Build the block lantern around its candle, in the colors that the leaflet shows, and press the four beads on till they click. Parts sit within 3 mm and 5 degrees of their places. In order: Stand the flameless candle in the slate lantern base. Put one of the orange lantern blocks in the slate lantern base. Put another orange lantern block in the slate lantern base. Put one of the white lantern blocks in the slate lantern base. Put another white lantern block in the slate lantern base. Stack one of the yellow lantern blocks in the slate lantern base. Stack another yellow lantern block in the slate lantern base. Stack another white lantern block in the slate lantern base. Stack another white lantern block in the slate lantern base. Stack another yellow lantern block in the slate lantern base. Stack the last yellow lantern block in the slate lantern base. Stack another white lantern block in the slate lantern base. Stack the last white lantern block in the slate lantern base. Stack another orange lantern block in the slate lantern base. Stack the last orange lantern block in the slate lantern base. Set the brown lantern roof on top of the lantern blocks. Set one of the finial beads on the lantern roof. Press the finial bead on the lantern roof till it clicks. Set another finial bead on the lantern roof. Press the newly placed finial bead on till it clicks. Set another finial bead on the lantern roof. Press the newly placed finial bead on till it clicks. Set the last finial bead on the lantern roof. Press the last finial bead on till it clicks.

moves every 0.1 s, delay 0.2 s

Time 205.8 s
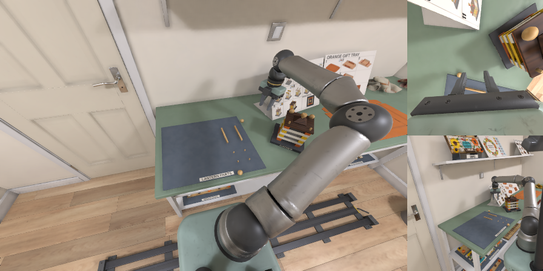C549 R573616401501600499548499412040e588556312

R462536514500520500500e488508522
R479530508501510500500e495508514
R493522502
R499510500
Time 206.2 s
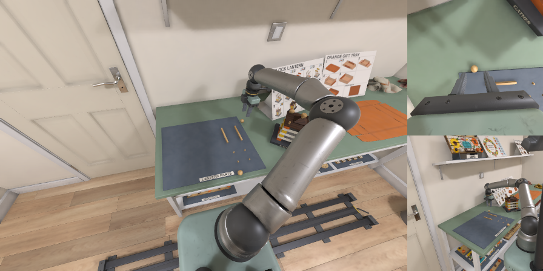C549 R557632406501600499522499402040e583560321

R500502500500500501500
R500499500
hold
hold
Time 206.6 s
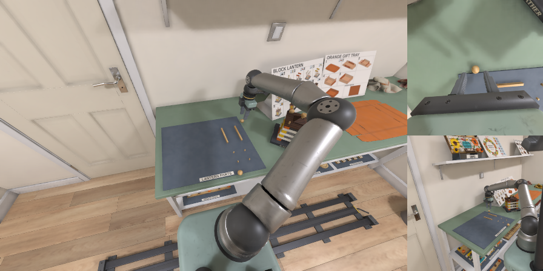C549 R557634406500600499522499402040e583560322

hold
R500505500
R500511499
R500518499500500499500
R500521499
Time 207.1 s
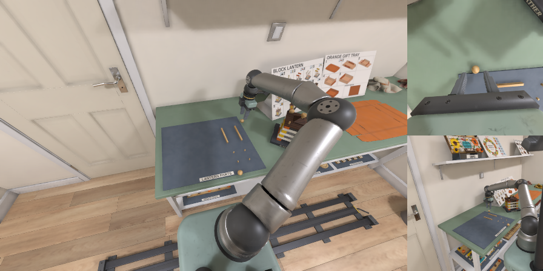C549 R557636406500600499522499402040e584561322

R499518500e504508503
R499513500
R500507500
hold
